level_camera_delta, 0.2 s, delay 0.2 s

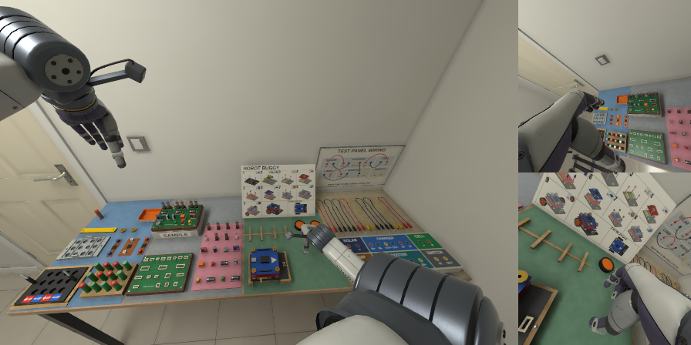R 199 697 448, 0 100 0, 9 0 100, 40, tips 15 9 125, 15 84 125, 6 43 74, -10 40 66, -22 39 60. L -335 197 365, 0 100 0, 61 0 -80, 96, tips 15 12 123, 21 -106 124, 4 -106 125, -13 -107 122, -28 -104 102. Base. Camera 786, 0 57 82, 100 0 0

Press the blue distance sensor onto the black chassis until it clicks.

R592518517501483500488t500507500i500494500m500501499r500500500l500500500 L500500500 B500500500
